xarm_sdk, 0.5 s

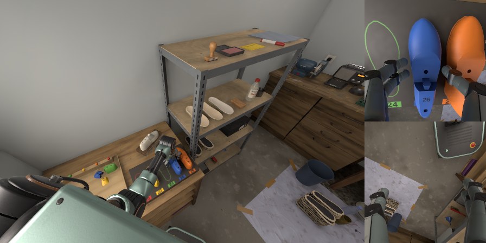R 182 -281 937, 1 -10 -100, 15 98 -10, 126, tips 0 -75 146, 12 74 147, -12 74 147. L 491 229 884, 10 -3 -99, 78 -61 10, 58, tips 0 38 145, 12 -38 147, -12 -36 146. Base. Camera 128 28 1680, 65 24 -72, 35 -94 0
right.set_servo_cartesian([182.0, -280.5, 937.0, -174.5, 1.3, 171.5])
right.set_gripper_position(850)
right.move_thumb(0.0, -74.9, 145.6)
right.move_index(11.5, 73.7, 146.7)
right.move_middle(-11.5, 73.7, 146.7)
left.set_servo_cartesian([490.6, 228.6, 883.8, 174.4, -2.0, 52.1])
left.set_gripper_position(394)
left.move_thumb(0.0, 38.4, 145.4)
left.move_index(11.5, -38.2, 146.8)
left.move_middle(-11.5, -36.0, 146.4)
base.move(0.0, 0.0, 0.0)

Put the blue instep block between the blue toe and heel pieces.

right.set_servo_cartesian([181.9, -280.8, 936.9, -174.5, 1.4, 171.5])
right.move_index(11.5, 73.6, 146.8)
right.move_middle(-11.5, 73.6, 146.8)
left.set_servo_cartesian([454.1, 295.3, 923.1, 175.2, -1.7, 41.4])
left.set_gripper_position(402)
left.move_thumb(0.0, 39.1, 145.4)
left.move_middle(-11.5, -37.3, 146.3)
base.move(0.1, -0.1, 0.0)
